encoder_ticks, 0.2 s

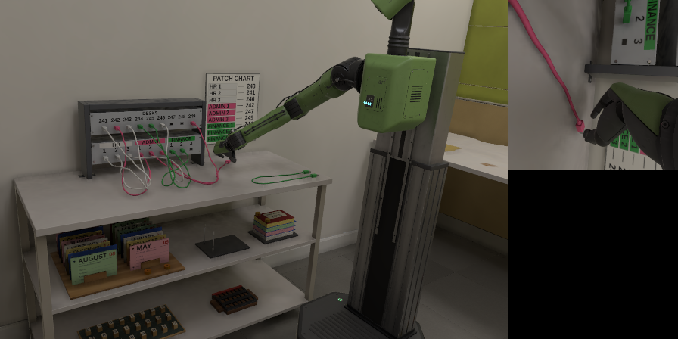R joints -20 60 66 -67 49, 186 -755 788, -66 -46 -60, 56 -83 2, 14, tips 16 26 124, 15 67 125, 7 43 73, -10 40 65. Torso joints 695. Base. Camera 1286 894 1352, -58 -76 -30, -80 59 7
1819,2728,2803,1281,2602,14,16,26,124,15,67,125,7,43,73,-10,40,65,695,0,0,2048

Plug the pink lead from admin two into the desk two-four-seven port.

1815,2719,2769,1335,2607,11,16,27,123,16,65,125,6,43,74,-10,40,65,695,0,0,2048
